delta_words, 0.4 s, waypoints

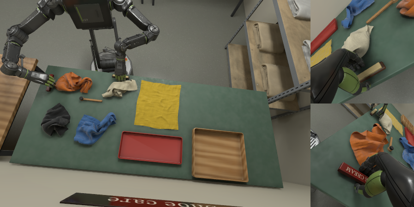R -667 991 491, 0 100 1, 100 0 0, 35, tips 15 23 124, 21 72 125, 4 72 125, -12 73 122, -28 75 109. L -185 987 558, 0 100 0, 9 0 100, 40, tips 15 -20 124, 21 -74 125, 4 -74 125, -12 -75 122, -27 -77 109. Base. Camera 1005, 8 94 33, 100 -8 0

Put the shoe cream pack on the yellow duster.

R left 1 down 5 tipaway 0 open 5t500495501i500501500m500500500r500500500l500500500 L left 1 near 1 tipaway 0 open 1t500500500i500500500m500500500r500500500l500500500
